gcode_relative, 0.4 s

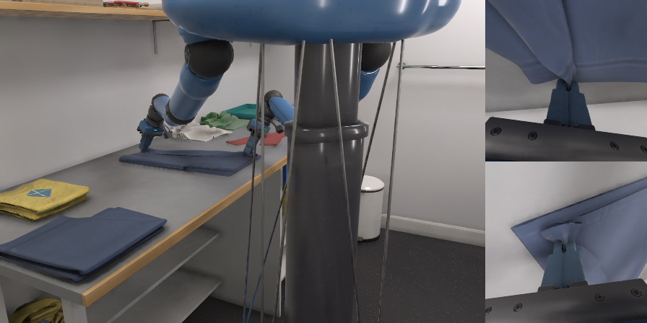R 600 -29 829, -2 48 -88, -70 62 35, 4. L 796 366 832, 38 36 -85, -51 85 13, 5. Base. Camera -947 417 1273, 92 -25 -29, -27 -96 -2

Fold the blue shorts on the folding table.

T1 G91 G1 X-2.0 Y1.7 Z0.7 A-5.3 B-6.0 C0.3 S29.1
T2 G91 G1 X-0.5 Y1.1 Z1.1 A-2.7 B-1.7 C-0.3 S27.8
